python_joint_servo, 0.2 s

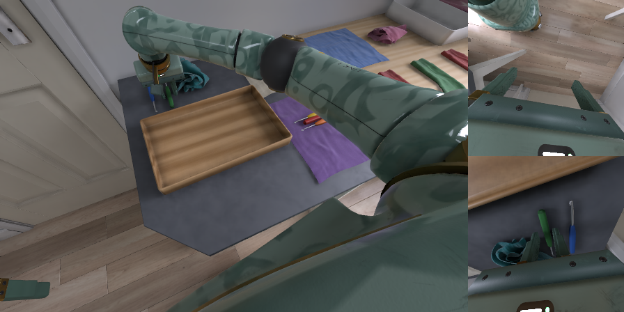R joints 90 13 -72 61 90 -103 88, 694 -105 26, 26 -4 -96, 17 99 0, 27. L joints 83 80 -71 144 127 -114 92, 335 300 64, -7 0 -100, 17 99 -1, 110. Torso joints 191. Base. Head -31 59. Camera 193 -35 426, 43 -27 -86, -52 -85 0
right.servo_j([1.571, 0.220, -1.263, 1.070, 1.563, -1.804, 1.530])
right.gripper.move(0.027)
left.servo_j([1.457, 1.397, -1.235, 2.515, 2.223, -1.997, 1.597])
left.gripper.move(0.110)
torso.move(0.191)
base.move(0.000, 0.000, 0.000)
head.move(-0.548, 1.036)

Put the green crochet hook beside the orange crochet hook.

right.servo_j([1.566, 0.217, -1.264, 1.063, 1.554, -1.793, 1.523])
